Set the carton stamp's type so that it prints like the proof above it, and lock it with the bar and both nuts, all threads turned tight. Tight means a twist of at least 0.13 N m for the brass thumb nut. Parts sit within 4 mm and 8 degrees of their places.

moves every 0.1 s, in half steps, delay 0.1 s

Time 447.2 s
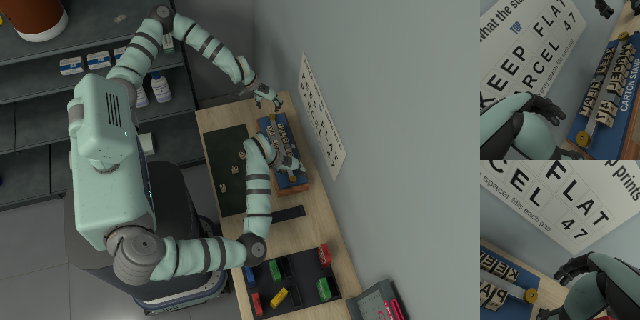C563 R526789387503600500600497501055t512506605i520574605m506573605e496764314 L510790455503600500402503517055t512494605i520426605m505427605e424719491

R425458463499432506500 L418454490500478506500
R432476468497440503500 L426470490501482504500
R452490478497456503500 L448484493499488504500
R470496486499472504500 L468494496499492504500
R487498493500486502500 L484500498
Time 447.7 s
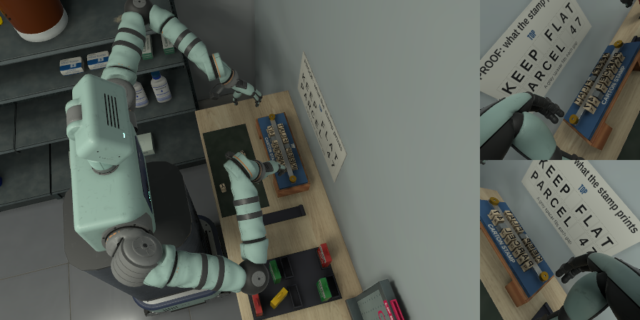C563 R510783380501600500588500547060t513503605i520576605m506576605e496765299 L493783453500600500400500503060t513497605i520424605m505425605e412713493

hold
L499496498500500500500
hold
hold
hold
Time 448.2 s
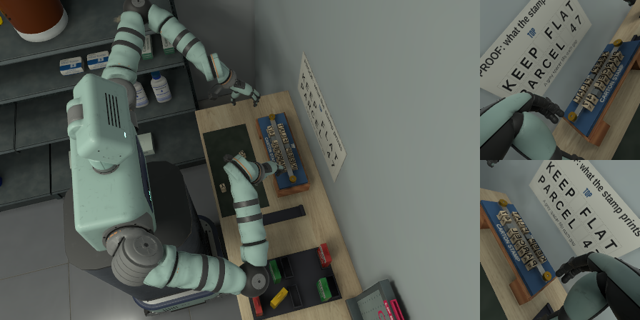C563 R510784380500600500587500549060t513503605i520576605m506576605e496765299 L492783453500600500400500502060t513497605i520424605m505425605e412713493

L499498498
hold
hold
hold
hold
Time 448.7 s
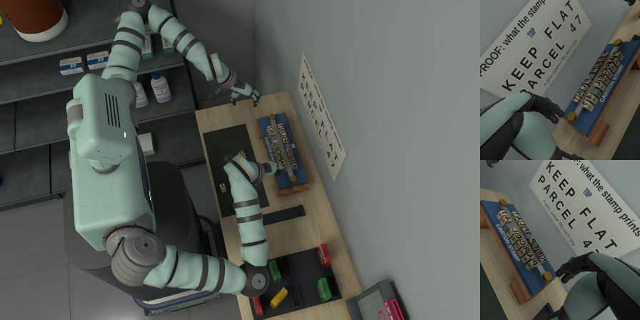C563 R510784380500600500587500549060t513503605i520576605m506576605e496765299 L492784453500600500400500502060t513497605i520424605m505425605e412713493

hold
hold
hold
hold
hold
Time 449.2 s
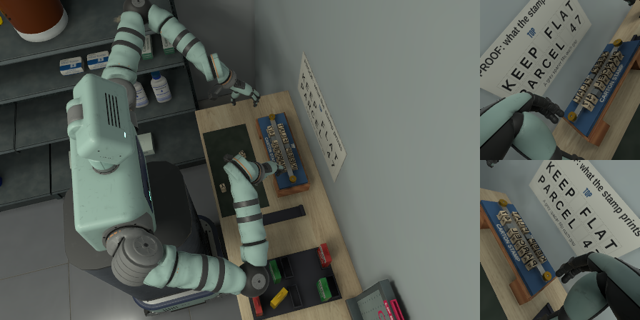C563 R510784380500600500587500549060t513503605i520576605m506576605e496765299 L492784453500600500400500502060t513497605i520424605m505425605e412713493

done
